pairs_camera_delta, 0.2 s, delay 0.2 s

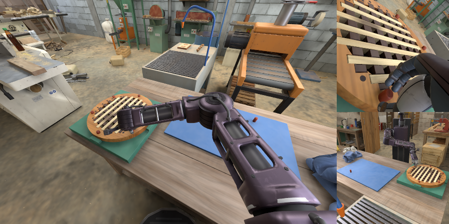R -175 79 566, -3 68 73, -32 -70 64, 24, tips 13 20 104, 20 57 105, 5 56 105, -8 35 53, -19 34 48. Base. Camera 537, 0 -71 -70

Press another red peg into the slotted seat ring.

position x=-3 y=-19 z=-6 rotation rx=+0.0 ry=+0.1 rz=+0.0 grip=-2 thumb thumb_x=+0 thumb_y=+2 thumb_z=+0 index index_x=+0 index_y=+0 index_z=+0 middle middle_x=+0 middle_y=+0 middle_z=+0 ring ring_x=+0 ring_y=+0 ring_z=+2 little little_x=+0 little_y=+0 little_z=+1 | base forward=+0 left=+0 turn_left=+0.0
